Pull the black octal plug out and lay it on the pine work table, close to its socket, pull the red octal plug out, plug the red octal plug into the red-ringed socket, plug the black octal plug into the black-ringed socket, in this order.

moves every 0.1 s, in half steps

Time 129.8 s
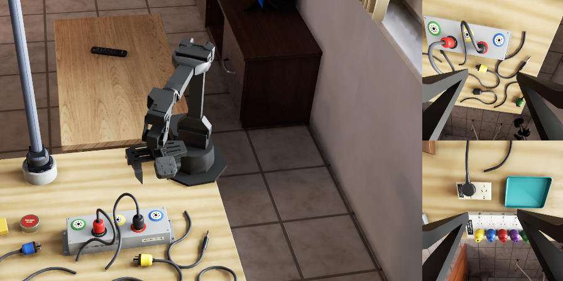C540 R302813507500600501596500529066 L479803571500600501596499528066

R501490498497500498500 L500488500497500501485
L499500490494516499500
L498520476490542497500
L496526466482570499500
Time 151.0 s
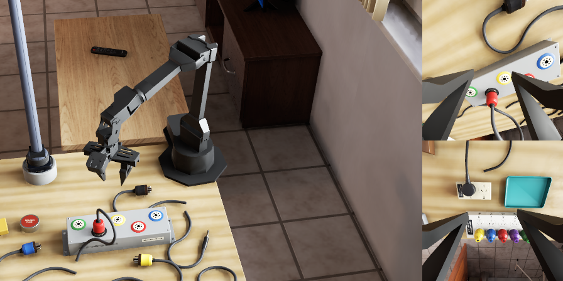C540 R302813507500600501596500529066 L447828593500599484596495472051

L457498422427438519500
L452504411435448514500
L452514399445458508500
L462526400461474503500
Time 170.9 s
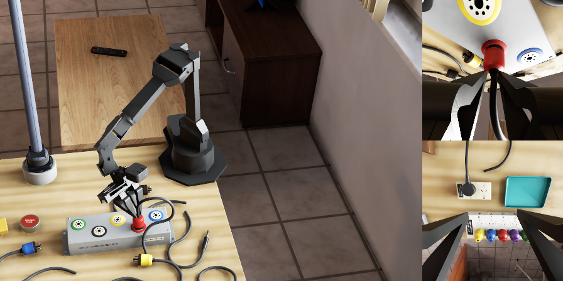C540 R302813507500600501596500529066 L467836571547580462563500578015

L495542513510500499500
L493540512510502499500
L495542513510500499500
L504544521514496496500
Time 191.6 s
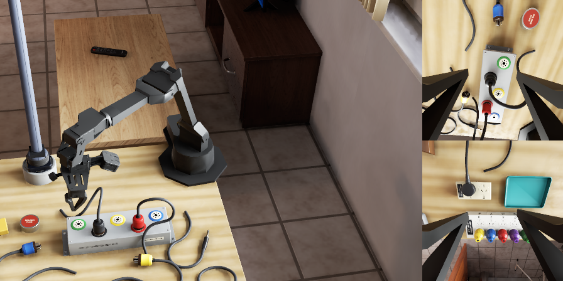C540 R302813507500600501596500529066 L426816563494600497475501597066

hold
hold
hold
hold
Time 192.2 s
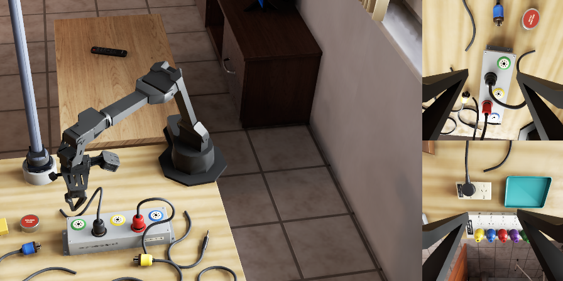C540 R302813507500600501596500529066 L426816563494600497475501597066

done
